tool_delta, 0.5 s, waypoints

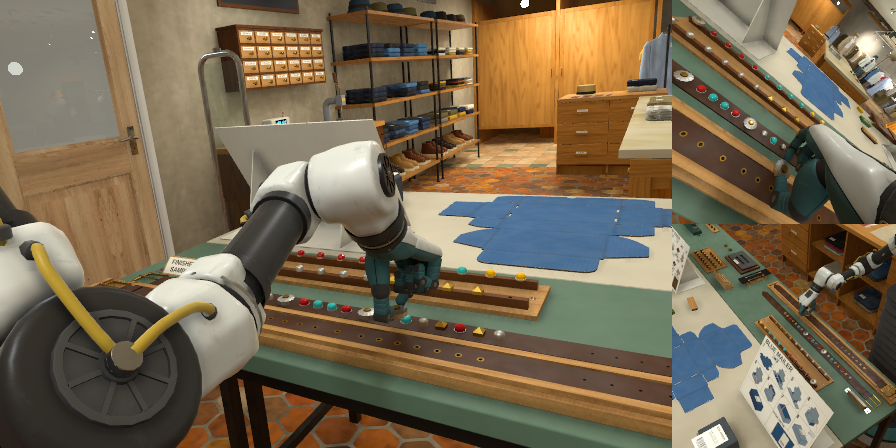R 50 291 597, 0 100 1, 52 -1 86, 13, tips 17 27 107, 18 65 109, 6 45 63, -10 43 56, -22 42 51. Base. Camera 343, -3 27 96, 100 10 0

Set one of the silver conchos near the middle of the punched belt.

R498499501500500500487t500503498i501493497m500500500r500499500l500500500 B497530501
